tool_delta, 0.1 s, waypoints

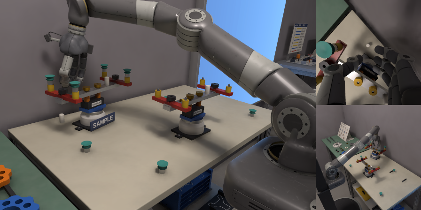R -314 267 931, -21 98 -4, -1 4 100, 27, tips 0 -26 176, 30 24 178, 0 24 178, -30 24 178. Base. Camera 428, 2 34 94, 100 -6 0

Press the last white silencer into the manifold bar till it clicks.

R501500504500500500501t500499500i500500500m500500500r500500500 B501500500
